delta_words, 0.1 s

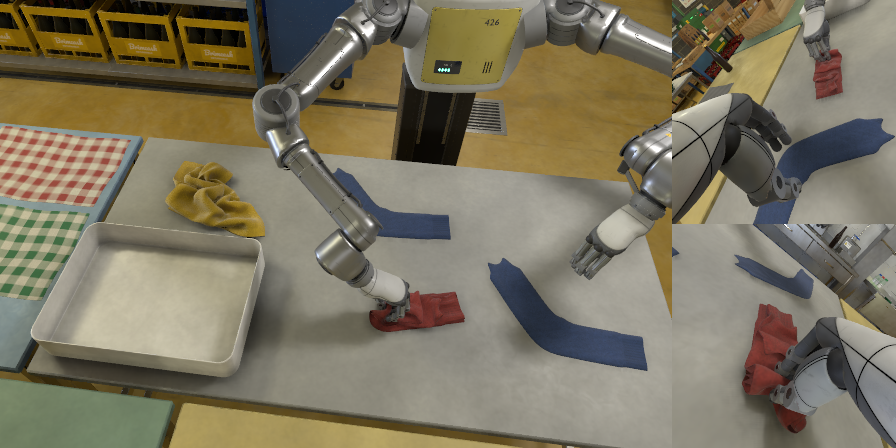R 132 1040 574, 7 100 -3, 97 -7 -22, 4, tips 16 37 135, 26 56 136, 7 58 136, -11 53 132. L 546 890 610, 0 100 1, 81 0 59, 44, tips 14 -21 134, 25 -81 135, 7 -81 135, -11 -81 131. Base. Camera 1065, 1 79 62, 100 -1 0

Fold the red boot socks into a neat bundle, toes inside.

R right 14 up 24 away 1 tipaway 2 ccw 4 tipleft 9 close 4t505539482i494478490m499488494r500498499 L right 0 open 1t500500500i500500500m500500500 B500500500
